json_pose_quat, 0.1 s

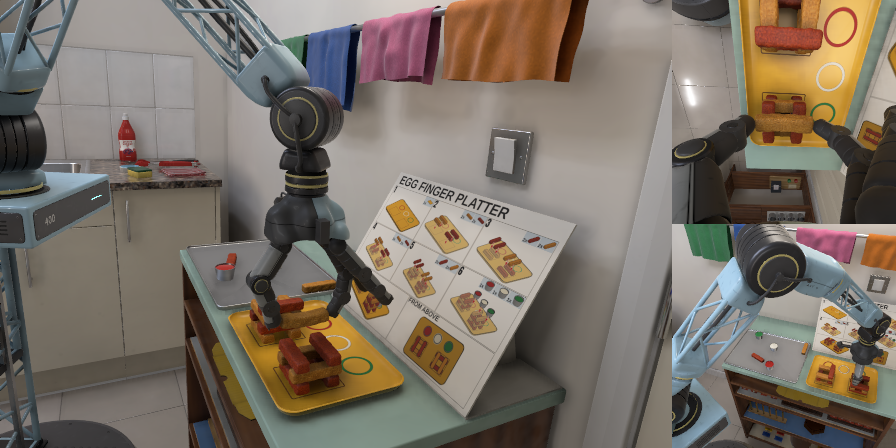R 673 -321 967, 1 0 -100, 92 39 1, 73, tips 0 -49 176, 30 120 161, 0 48 179, -30 123 159. Camera 673 -961 1277, 6 96 -27, 100 -5 5
{"arm": {"position": [0.673, -0.321, 0.967], "rotation": [0.005, 0.550, 0.835, 0.005], "gripper": 0.073, "thumb": [0.000, -0.049, 0.176], "index": [0.030, 0.120, 0.161], "middle": [0.000, 0.048, 0.179], "ring": [-0.030, 0.123, 0.159]}}

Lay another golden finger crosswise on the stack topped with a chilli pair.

{"arm": {"position": [0.673, -0.321, 0.965], "rotation": [0.006, 0.550, 0.835, 0.005], "gripper": 0.058, "thumb": [0.000, -0.047, 0.176], "middle": [0.000, 0.045, 0.179], "ring": [-0.030, 0.122, 0.159]}}
